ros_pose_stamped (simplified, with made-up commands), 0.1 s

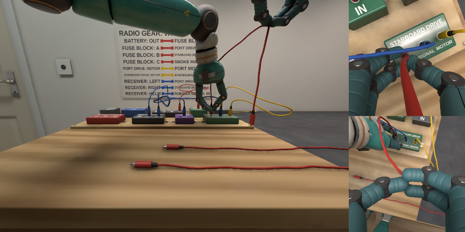R 485 -204 261, 40 13 -91, 27 -96 -2, 0, tips 0 -6 129, 12 3 130, -12 4 130. L 589 -128 67, 29 -25 -92, -48 -87 8, 0, tips 0 7 144, 12 -12 148, -12 -2 144. Base. Head 0 13. Camera 191 0 125, 98 0 -22, 0 -100 0
right_pose: {position: {x: 0.4853, y: -0.2040, z: 0.2613}, orientation: {x: -0.968, y: -0.129, z: -0.213, w: 0.041}}
right_gripper: {position: 0.0000}
right_thumb: {thumb_x: 0.0000, thumb_y: -0.0065, thumb_z: 0.1290}
right_index: {index_x: 0.0115, index_y: 0.0028, index_z: 0.1300}
right_middle: {middle_x: -0.0115, middle_y: 0.0037, middle_z: 0.1303}
left_pose: {position: {x: 0.5891, y: -0.1282, z: 0.0674}, orientation: {x: 0.952, y: -0.238, z: 0.175, w: 0.085}}
left_gripper: {position: 0.0000}
left_thumb: {thumb_x: 0.0000, thumb_y: 0.0074, thumb_z: 0.1445}
left_index: {index_x: 0.0115, index_y: -0.0123, index_z: 0.1480}
left_middle: {middle_x: -0.0115, middle_y: -0.0021, middle_z: 0.1438}
base: {forward: 0.0000, left: 0.0000, turn_left: 0.000}
head: {pan: 0.000, tilt: 0.219}

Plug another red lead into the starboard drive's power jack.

right_pose: {position: {x: 0.4852, y: -0.2040, z: 0.2614}, orientation: {x: -0.968, y: -0.129, z: -0.213, w: 0.041}}
right_thumb: {thumb_x: 0.0000, thumb_y: -0.0025, thumb_z: 0.1264}
right_index: {index_x: 0.0115, index_y: 0.0006, index_z: 0.1285}
right_middle: {middle_x: -0.0115, middle_y: 0.0005, middle_z: 0.1285}
left_pose: {position: {x: 0.5891, y: -0.1282, z: 0.0644}, orientation: {x: 0.951, y: -0.238, z: 0.176, w: 0.086}}
left_thumb: {thumb_x: 0.0000, thumb_y: -0.0009, thumb_z: 0.1408}
left_index: {index_x: 0.0115, index_y: -0.0005, index_z: 0.1437}
left_middle: {middle_x: -0.0115, middle_y: -0.0011, middle_z: 0.1437}
base: {forward: -0.0001, left: 0.0001, turn_left: 0.000}
